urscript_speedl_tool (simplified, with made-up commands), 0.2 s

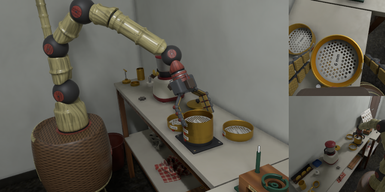R 164 475 899, 29 88 -37, -80 1 -60, 132. Base. Camera 574, -4 36 93, 99 10 0

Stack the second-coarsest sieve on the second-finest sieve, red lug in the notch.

speedl(in_tool([0.011, -0.005, -0.096, 0.00, -0.01, -0.02]), a=5)
rq_move(1)
set_base([0.000, 0.000, 0.00])
